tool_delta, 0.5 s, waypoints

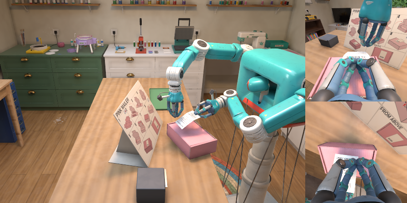R 122 613 1125, 5 99 -12, 33 10 94, 5, tips 0 -9 124, 8 0 123, 0 9 124, -8 0 123. L 230 610 1129, -89 26 -38, -44 -68 58, 0, tips 0 6 122, 6 0 123, 0 -5 122, -5 0 123. Base. Camera 773, 0 43 90, 100 -1 0

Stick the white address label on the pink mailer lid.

R503497499500500503497t500501500i500500500m500498500r500500500 L493502494501500499500t500481487i465500466m500533468r533499469 B500500500
